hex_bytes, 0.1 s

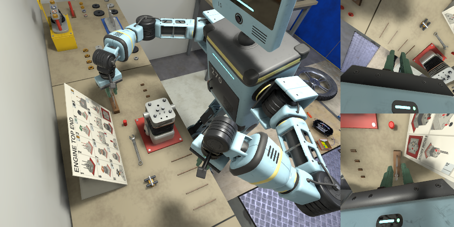R -224 770 669, 1 100 -1, -78 0 -62, 24. L 163 641 259, -1 100 0, -75 0 66, 17. Base. Camera 920, 7 81 59, 100 -8 0

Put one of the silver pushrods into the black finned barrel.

7FA7F8817800800800C83800800800800800800D90800800800
